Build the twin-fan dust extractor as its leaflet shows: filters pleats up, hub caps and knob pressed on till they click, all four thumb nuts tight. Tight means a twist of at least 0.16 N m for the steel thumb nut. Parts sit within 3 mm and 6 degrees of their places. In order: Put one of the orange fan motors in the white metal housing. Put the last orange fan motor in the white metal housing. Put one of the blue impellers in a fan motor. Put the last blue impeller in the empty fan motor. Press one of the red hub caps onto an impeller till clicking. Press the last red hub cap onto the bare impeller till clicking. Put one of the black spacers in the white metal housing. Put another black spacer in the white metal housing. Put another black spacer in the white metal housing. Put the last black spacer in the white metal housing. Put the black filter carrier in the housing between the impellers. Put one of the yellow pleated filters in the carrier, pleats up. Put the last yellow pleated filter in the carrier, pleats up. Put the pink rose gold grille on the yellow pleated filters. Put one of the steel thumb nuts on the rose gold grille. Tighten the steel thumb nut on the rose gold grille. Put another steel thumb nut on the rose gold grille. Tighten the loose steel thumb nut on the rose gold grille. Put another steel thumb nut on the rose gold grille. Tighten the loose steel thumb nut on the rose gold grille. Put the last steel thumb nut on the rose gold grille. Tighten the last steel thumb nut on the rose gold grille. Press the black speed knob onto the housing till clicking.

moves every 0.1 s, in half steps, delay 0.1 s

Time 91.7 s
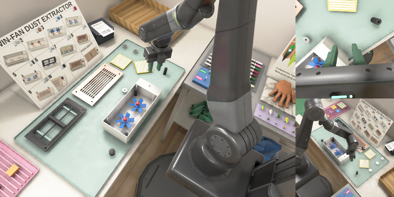C555 R534672412500600499592500539032e550538358

R561530562
R553526553
R544520543
R532514530
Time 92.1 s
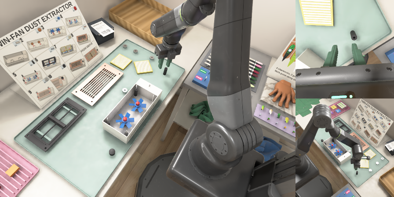C555 R546678425500600499592500539032e554544370

R521510518
R512502508
R504500501
hold
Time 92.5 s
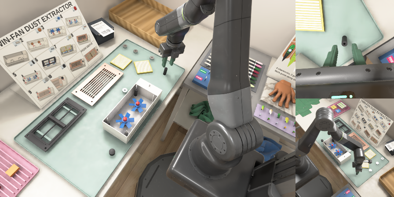C555 R550680429500600500592500539032e556546375

hold
R499516497
R499532496
R501534496
R501526498
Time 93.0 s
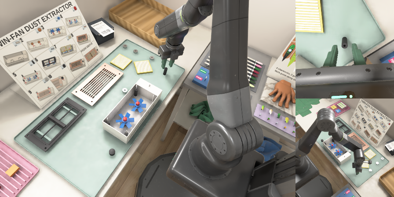C555 R550684429500600500592500539032e555548377

R501514498
hold
hold
R501498498502500501468
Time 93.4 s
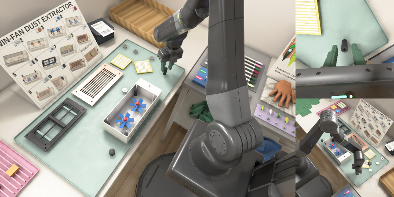C555 R550688429500600500592500539032e554551379

hold
R499498497500500500500
hold
R501498496
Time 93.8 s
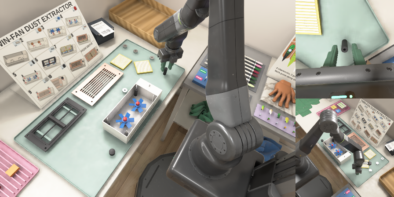C555 R550688429500600500592500539029e554551379

hold
R501498498
hold
hold
hold
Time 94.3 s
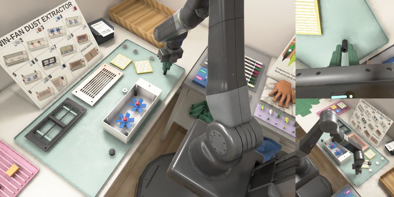C555 R550688429500600500592500539014e554551379

R499480496
R499460491
R491448471
R484446450
R475444432
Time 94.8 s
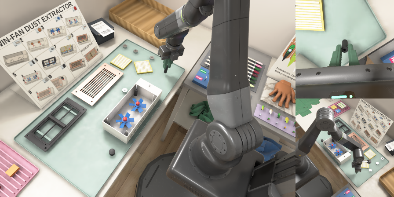C555 R549681426500600500592500539014e555546374

R473442420
R474440418
R473444420
R474456425
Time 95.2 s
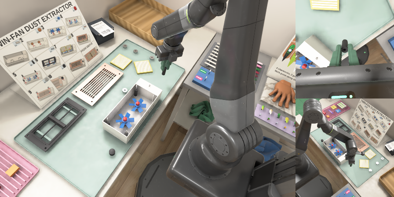C555 R543668411500600501592500539014e556535357

R475468427
R474484423
R472494418
R474500423
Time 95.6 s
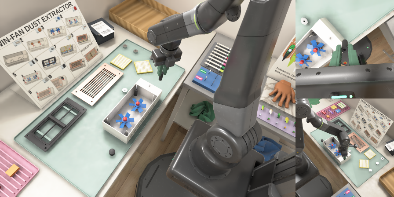C555 R537661394500600501592499539014e559529342

R479500435
R483500452
R488500468
R495500483
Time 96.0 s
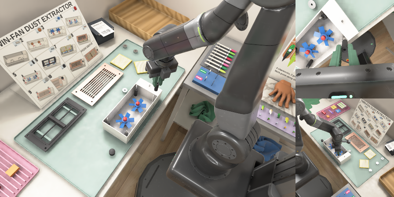C555 R532661380500600501592499539014e559527334

hold
hold
R500498500
R500502500
